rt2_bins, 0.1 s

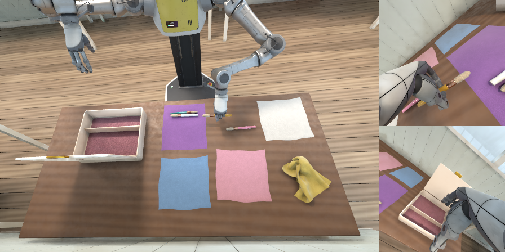R 497 -383 415, 0 0 -100, 100 0 0, 104, tips 9 -10 133, 25 112 135, 7 113 135, -11 113 131. L 618 188 50, 0 0 -100, -100 4 0, 1, tips 18 -39 122, 18 -65 123, 7 -48 70, -11 -46 62. Base. Camera 1143 103 999, -44 -7 -89, 1 100 -9

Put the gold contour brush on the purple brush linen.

0 128 128 128 128 128 128 0 128 128 128 128 128 128 128 128 128 128 128 128 127 115 128 128 128 128 255 128 128 128 128 128 128 128 128 128 128 128 128 128 128 128
